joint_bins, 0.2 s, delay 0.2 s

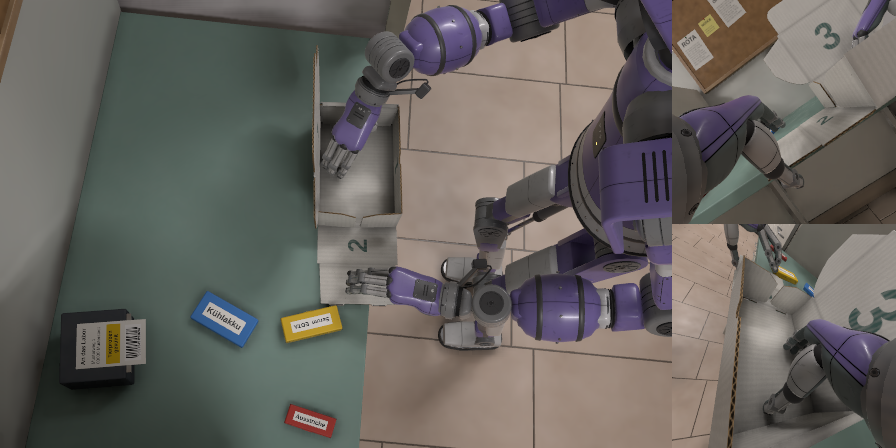R joints 28 22 -30 95 46 -65 -39, 426 -62 16, 7 -2 -100, 42 91 1, 89, tips 15 -5 124, 21 99 125, 4 99 125, -13 99 122. L joints -18 8 3 106 -76 8 83, 368 206 14, 64 -8 -76, -76 10 -65, 83, tips 15 2 124, 20 -95 127, 4 -96 125, -12 -96 122. Torso joints 520. Base. Camera 482 586 1354, -3 -35 -94, -100 -8 6

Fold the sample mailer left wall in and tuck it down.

128 128 128 128 128 128 128 197 128 128 128 128 128 128 128 128 128 128 128 128 128 129 127 128 128 127 129 124 128 116 128 128 135 130 128 132 128 128 129 128 128 128 128 128
